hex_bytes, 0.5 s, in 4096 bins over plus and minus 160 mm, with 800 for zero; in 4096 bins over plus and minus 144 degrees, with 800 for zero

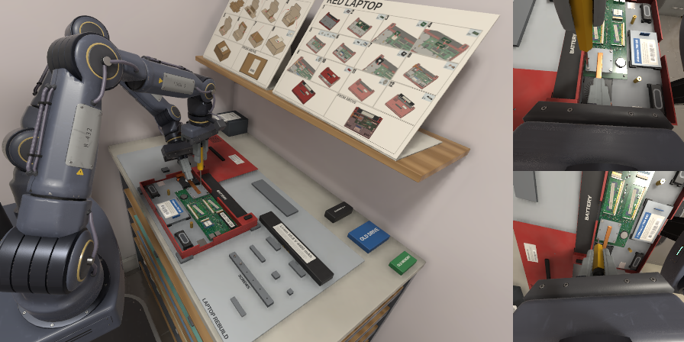R -132 477 768, 0 100 0, -59 0 -80, 16. L -176 571 789, 42 70 -58, -81 0 -59, 0. Base. Camera 620, 5 55 83, 100 -10 0

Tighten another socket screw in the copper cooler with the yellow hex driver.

7F77EB7FF801803471FFA800800800800800800FFF800800800
